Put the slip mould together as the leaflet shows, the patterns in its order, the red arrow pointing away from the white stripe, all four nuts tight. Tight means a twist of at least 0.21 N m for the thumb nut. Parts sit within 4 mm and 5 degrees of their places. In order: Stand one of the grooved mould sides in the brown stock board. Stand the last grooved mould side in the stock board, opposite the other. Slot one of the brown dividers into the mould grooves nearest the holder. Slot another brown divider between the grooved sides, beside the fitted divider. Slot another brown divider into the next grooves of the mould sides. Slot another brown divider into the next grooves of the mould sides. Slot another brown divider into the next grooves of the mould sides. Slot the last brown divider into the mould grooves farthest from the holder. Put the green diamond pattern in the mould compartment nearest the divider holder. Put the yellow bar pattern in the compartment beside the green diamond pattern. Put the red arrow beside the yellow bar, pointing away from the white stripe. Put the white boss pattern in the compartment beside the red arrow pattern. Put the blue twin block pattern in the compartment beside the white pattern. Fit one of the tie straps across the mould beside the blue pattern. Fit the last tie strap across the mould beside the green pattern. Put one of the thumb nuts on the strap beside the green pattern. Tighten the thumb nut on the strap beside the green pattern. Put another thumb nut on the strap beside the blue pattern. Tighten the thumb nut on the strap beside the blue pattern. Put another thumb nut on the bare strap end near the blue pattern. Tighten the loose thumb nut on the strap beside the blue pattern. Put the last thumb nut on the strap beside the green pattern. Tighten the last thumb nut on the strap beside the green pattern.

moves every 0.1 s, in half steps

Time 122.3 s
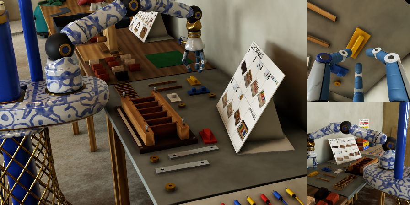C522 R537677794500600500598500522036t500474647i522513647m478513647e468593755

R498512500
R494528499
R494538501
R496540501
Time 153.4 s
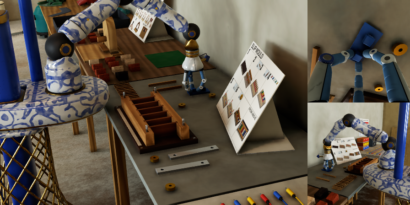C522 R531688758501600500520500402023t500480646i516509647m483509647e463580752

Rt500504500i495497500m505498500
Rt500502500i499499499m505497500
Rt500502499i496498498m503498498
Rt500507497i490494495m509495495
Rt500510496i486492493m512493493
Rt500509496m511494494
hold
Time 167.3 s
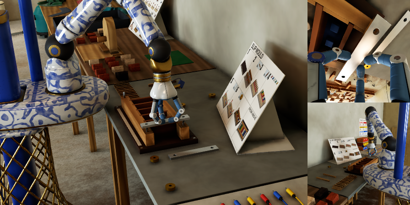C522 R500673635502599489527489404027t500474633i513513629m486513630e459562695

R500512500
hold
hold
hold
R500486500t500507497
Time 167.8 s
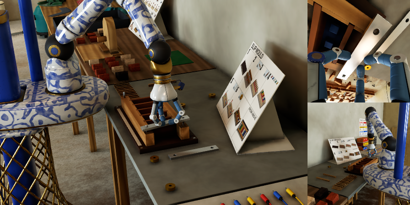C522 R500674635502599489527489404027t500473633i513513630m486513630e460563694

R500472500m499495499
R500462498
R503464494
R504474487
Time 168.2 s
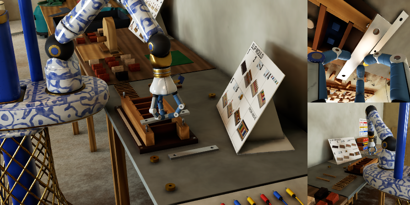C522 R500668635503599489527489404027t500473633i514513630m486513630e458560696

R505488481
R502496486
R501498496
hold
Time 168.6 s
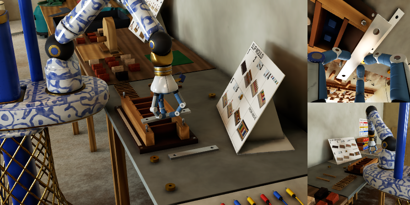C522 R501666632502599489527489404027t500473633i514513630m486513630e458561694

hold
R499512508499502504500
R495524515501502508500
R495528515500500510500
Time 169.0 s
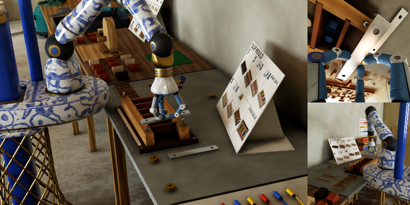C522 R500669634500599489527490404027t500473633i514513630m486513630e459562695

R496526510501500508500
R497522506
R500520502
R500512500
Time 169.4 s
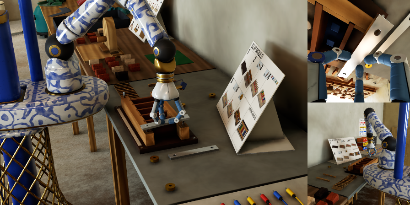C522 R499674635496599490527491404026t500474633i514514630m485509629e462565695

hold
hold
R500486498
R500470498
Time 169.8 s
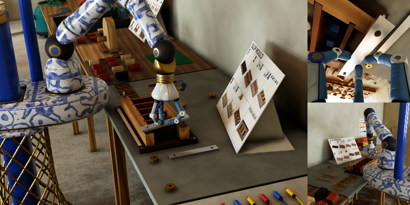C522 R499673635496599490527491404026t500474633i514514630m485508629e462564695

R500460498
R503460496
R506472487t500501501i504500503m497502503
R507486481
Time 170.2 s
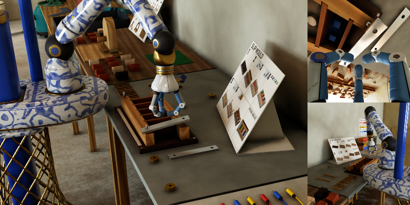C522 R500666634496599489527491404021t500480631i515509630m484509630e460562696

R502496486m497502503
R501498494
hold
hold
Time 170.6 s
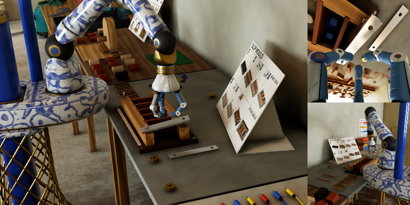C522 R500665632496599490527491404026t500479632i518510632m482510632e460563695

R498504500507502497500t500497500i502501500m498502500
R498506502511502494500t500492500i507504500m493504500
R498506500513502492500t500488502i510506502m490506502
R498506502513504492500t500491502
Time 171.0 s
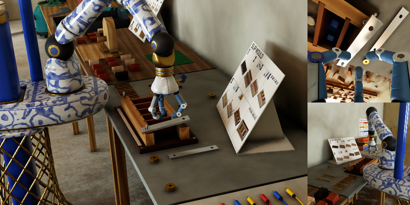C522 R500666632499600496526496403040t500471633i524514633m476514633e459563691

R498506502513504494500
R496506499513504494500
R498508500513504492500
R498508500513504492500
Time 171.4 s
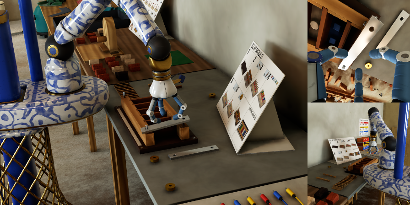C522 R500668632504600505523504403050t500467634i528516634m472517634e458563687

R498508500513502494500
R496508499515502494500
R498510502515504494500
R498514502511504494500
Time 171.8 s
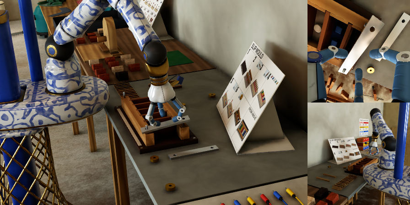C522 R499670633508598515521513403050t500467634i528516634m472517634e457565681

R499518504507502495500
R501522504
R501524504
R501522504
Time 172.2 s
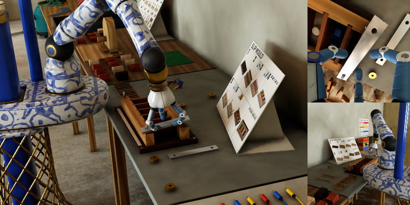C522 R500674634511598518521516403050t500467634i528516634m472517634e457566679

R502512502
hold
hold
Rt500503498i498499498m502499498
R500500500t500509498i493496498m507496498
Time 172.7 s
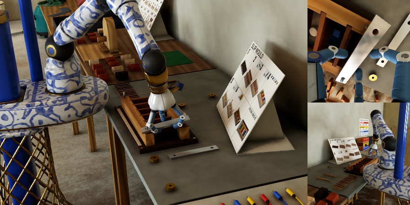C522 R500676634511598518521516403049t500467634i528516634m472516634e458567679

Rt500506499i496497499m504497499
Rt500503498i495497497m505497497
Rt500507495i489494493m511494493
Rt500513492i483490488m517490488
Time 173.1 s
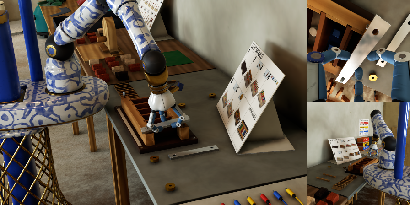C522 R500676634511598518521516403036t500473632i521513631m479513631e458567679

hold
Rt500517493i487489492m513489492
Rt500517492i491489494m509489494
Ri494489495m506489495
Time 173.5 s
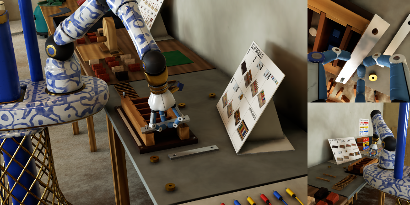C522 R500676634511598518521516403024t500473632i511513627m489513627e458567679

Rt500516492i497489497m502489497
Rt500513493i501490498m499490498
Rt500511495i504491500m496491500
Rt500509495i507493501m493493501
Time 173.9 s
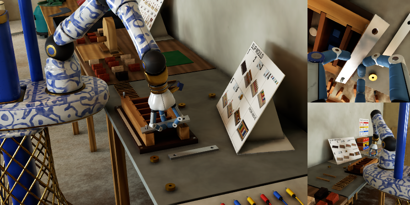C522 R500676634511598518521516403023t500473633i510513628m490513628e458567679

Rt500508496i509494502m491494502
Rt500506497i510495503m490495503
R500500502496500499500i507496501
R500498502492500497500t500510496i501494499m499494499
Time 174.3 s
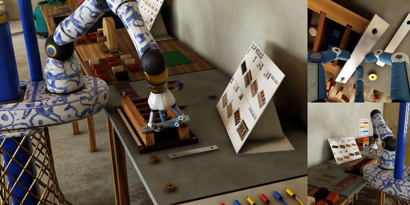C522 R500676634511598516521514403031t500473633i518513631m482513631e457567679

R500498502488500496500t500514493i492489493m508490493
R500496502488500496500t500516492i486490490m513490490
R499496504490498496500t500514493i488491491m511491491
R499496504490498496500t500513494i492491493m508491493
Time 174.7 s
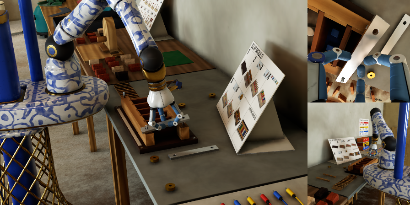C522 R500675634514599509522506403025t500474632i511513629m488513629e456564682

R501496504490496498500t500511495i497492496m503492496
R501494504490494500500t500509496i500493498m500493498
R501494506492492501500t500508496i502494499m499494499
R501496506492492501500t500507497i503495500m497495500
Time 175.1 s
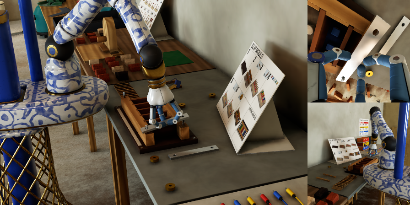C522 R500674635514599503526499403025t500474633i511514629m488513629e455561685

Rt500506497i504495500m496495500
R500498502i505496500m496496500
Rt500505498
hold
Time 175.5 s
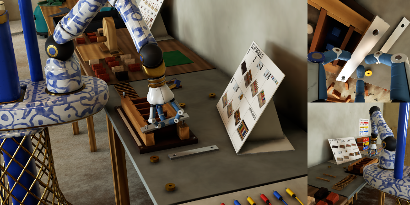C522 R500674635514599502527498404029t500474633i516514630m485514630e455561686

Rt500507497i499495499m500495499
R502500502496500499500t500508496i497494498m502494498
R502500502492500499500i497494497m503494497
R501500504492500501500t500508496
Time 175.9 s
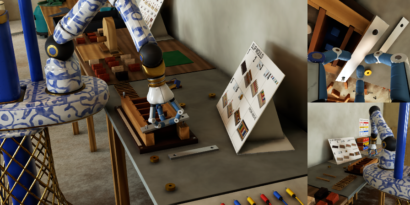C522 R500674635515599498527494404029t500474633i516513630m484513630e455560688

R502502502491500505500
R502502502493500507500
R502502502493500507500
R502504502493500507500
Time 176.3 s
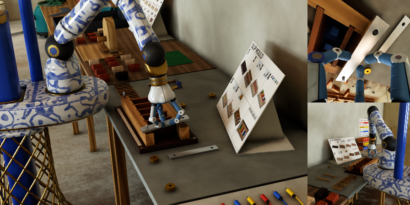C522 R500675636511599494528491404029t500474633i515513630m485513630e457561691

R502504502493500507500
hold
hold
R500500500496500501500
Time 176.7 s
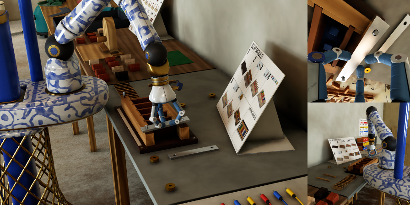C522 R500676636508599490528488405029t500474633i515514630m485513630e458562693

R500502500491500503500
R502502502491500505500
R502504502493500505500
R500508500495500503500
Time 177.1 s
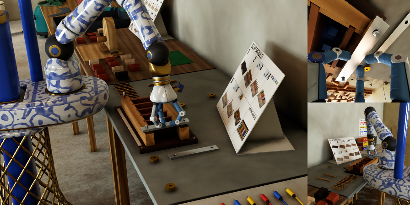C522 R500677636505599485529484406029t500474632i515514630m485513630e460562696

R500512500498500502500
R500510500
Rt500509496i497493497m503493496
Rt500510496i496492497m504492496
Ri495492497m505492496
Ri495492496
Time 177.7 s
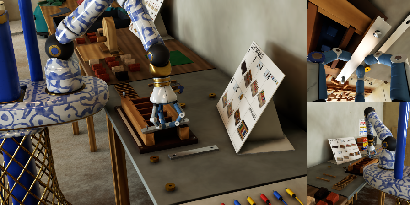C522 R500677636505599484529483406027t500475632i514514629m486513630e461563696

R500504500
R498502500
Ri497492496m503493496
R496496499t500509496i498493497m502493497
